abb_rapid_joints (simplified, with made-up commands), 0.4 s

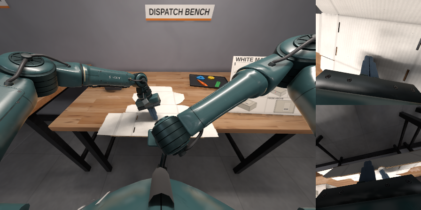R joints 108 13 -108 133 -111 83 -57, 336 -22 835, 48 -1 -88, 0 100 -1, 0. L joints 102 18 -120 77 -48 61 41, 492 24 796, -18 -34 -92, 0 94 -35, 0. Torso joints 262. Base. Head 1 40. Camera 111 3 1200, 77 2 -64, 2 -100 0
T_ROB_R: MoveAbsJ [108.0,13.1,-107.8,132.7,-111.0,82.9,-57.5], v10, fine, tool0;
T_ROB_R: g_MoveTo 0.0;
T_ROB_L: MoveAbsJ [102.3,17.7,-119.6,76.8,-47.8,60.7,40.6], v10, fine, tool0;
T_ROB_L: g_MoveTo 0.0;
Set_torso [262.1];
Set_base [0.0,0.0,0.0];
Set_head [1.2,40.1];

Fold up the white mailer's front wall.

T_ROB_R: MoveAbsJ [105.2,24.1,-110.2,128.9,-123.3,72.4,-63.2], v200, fine, tool0;
T_ROB_L: MoveAbsJ [100.3,16.7,-120.0,75.7,-48.1,60.0,39.7], v30, fine, tool0;
T_ROB_L: g_MoveTo 5.0;
Set_torso [260.8];
